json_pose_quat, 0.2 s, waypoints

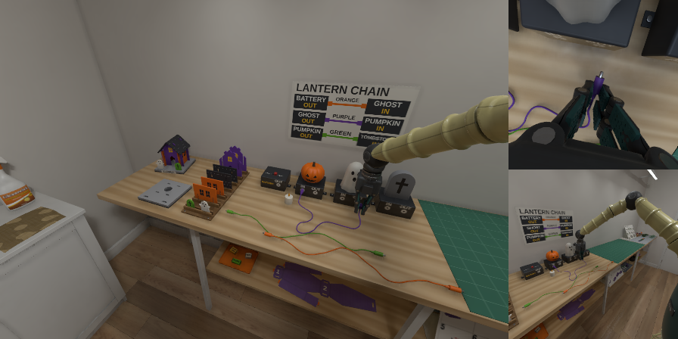R 843 -341 66, -1 0 -100, -37 -93 0, 12. Base. Camera 140 10 613, 86 10 -49, 12 -99 0
{"arm": {"position": [0.843, -0.341, 0.066], "rotation": [0.000, 0.982, -0.187, -0.003], "gripper": 0.012}, "base": [0.000, 0.000, 0.000]}

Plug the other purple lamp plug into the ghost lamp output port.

{"arm": {"position": [0.858, -0.344, 0.050], "rotation": [-0.001, 0.991, -0.135, 0.001], "gripper": 0.000}}
